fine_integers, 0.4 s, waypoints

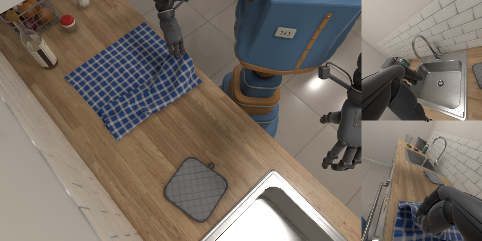R 118 -425 116, 6 17 -98, 96 25 10, 0, tips 16 47 120, 24 55 124, 6 57 124, -13 52 121. L 563 -27 365, 1 0 -100, -100 0 -1, 96, tips 17 13 122, 29 -105 124, 6 -107 125, -18 -107 121. Camera 784 -380 990, -38 -2 -92, -6 100 0
11808,-42549,11554,-18762,-24369,-2598,0,1605,4674,12021,2421,5487,12375,560,5737,12429,-1297,5153,12103,56254,-2655,36509,-22130,22202,-138,9600,1681,1267,12161,2894,-10487,12388,560,-10701,12487,-1800,-10715,12144

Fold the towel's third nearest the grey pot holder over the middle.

7924,-44599,6968,-21278,-23136,-701,0,2265,7625,10220,2230,3383,11300,560,4422,11803,-1322,5235,12105,56276,-2694,36502,-22127,22198,-141,9600,1666,1274,12157,2901,-10655,12364,560,-10661,12483,-1835,-10654,12149
